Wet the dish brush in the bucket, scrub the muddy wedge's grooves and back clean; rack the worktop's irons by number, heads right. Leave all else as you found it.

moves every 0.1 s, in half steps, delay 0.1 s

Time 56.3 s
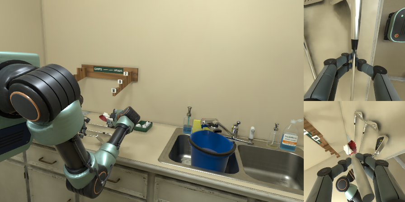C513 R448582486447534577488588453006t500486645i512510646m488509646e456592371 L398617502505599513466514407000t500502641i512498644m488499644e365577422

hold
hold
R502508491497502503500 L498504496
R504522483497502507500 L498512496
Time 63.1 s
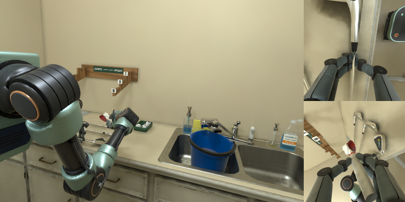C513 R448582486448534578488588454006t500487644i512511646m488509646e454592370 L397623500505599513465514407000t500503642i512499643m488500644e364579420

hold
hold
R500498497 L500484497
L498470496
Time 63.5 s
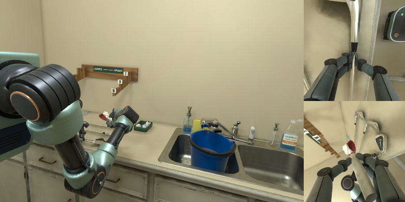C513 R448581486448534578489588454006t500487644i512511646m488509646e454592371 L397623500505599513465514407000t500503642i512499643m488500644e364579420

L498452496
L498442496t500483490
L499442494
L499454494
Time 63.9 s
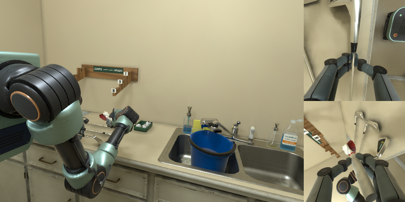C513 R448581486448534578489588454006t500487644i512511646m488509646e454592371 L397615500505599513465514407000t500503642i512499643m488500644e365578421

L500478497
L499498502
L502510510
L506510518500498500500
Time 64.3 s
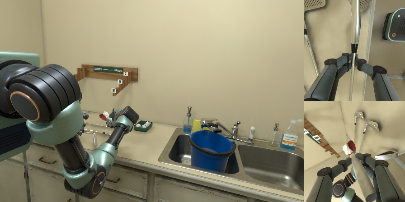C513 R448581486448534578489588454006t500487644i512511646m488509646e454592371 L397611500505599513465513407000t500502642i512499643m488500644e366577422

L510508526
L512510530500498500500
L512514533503498500500t500483490m500515492
L510516532503498500500
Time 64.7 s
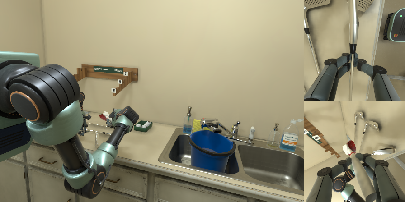C513 R448581486448534578489588454006t500487644i512511646m488509646e454592371 L399613505505599512466513407000t500502642i512499643m488500644e366573426

L510518529501498498500
Rt500521490i500477487 L510518526i500513493
L508524519500498500500t500483489
L504528514t500485491i500512494m500514493
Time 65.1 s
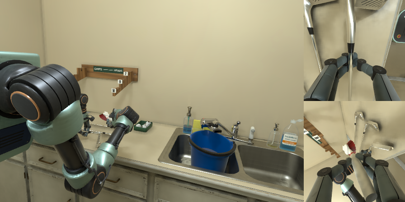C513 R448581486448534578489588454006t500486644i512510646m488509646e454592371 L402617512505599513467514406000t500502642i512499644m488500644e367567431

L501526506t500491495i500507497m500508496
L498520499t500497498i500502499m500503498
L498508496t500489494i500508496m500510495
Lt500482488i500514492m500516491
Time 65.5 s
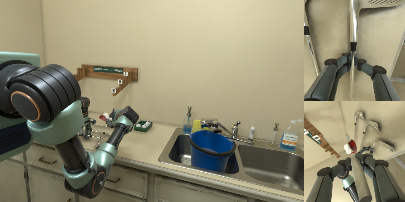C513 R448581486448534578489588454006t500486645i512510645m488508646e454592371 L403623514504599513468513406000t500503642i512498644m488499645e367564434

hold
Lt500482489
Lt500488494i500509496m500509495
R500496500504500495500 Lt500500501i500500501m500499499
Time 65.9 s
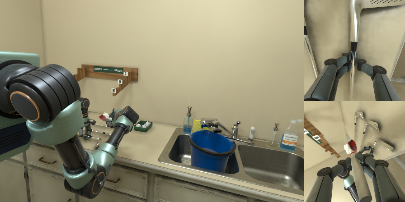C513 R448581486448534578489588454006t500486645i512510645m488508646e454592371 L402624514504599513468514406000t500502642i512499644m488500645e367564433

R500496500510498490500 Lt500510503i500491502m500490502
R499494502518494481500t500523489i500478489 Lt500518503i500484502m500485502
R499494502527492473500 Lt500525502i500482501m500480501
R499490504533492465500 Lt500532502i500469500m500474500
